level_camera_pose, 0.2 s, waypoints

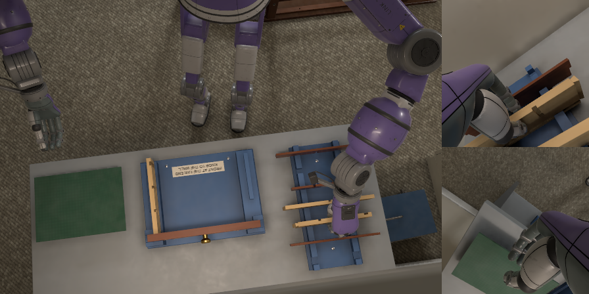R -461 1062 246, 12 27 -95, -4 96 27, 16, tips 15 31 124, 21 62 125, 4 63 125, -12 63 122. L 294 1141 55, 0 100 -1, -13 1 99, 6, tips 15 -34 124, 20 -55 126, 3 -55 125, -12 -55 122. Base. Camera 1193, 0 98 22, 100 0 0
R385765311512527405496596527016t500500500i500500500m500500500r500500500 L573785264500600499487501599006t500500500i500500500m500500500r500500500 B500500500

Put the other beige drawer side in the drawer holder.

R385765311512527405496596527017i501500500r500501500 L573785264500600500487500599000t506467485i500520491m501509495r501506498
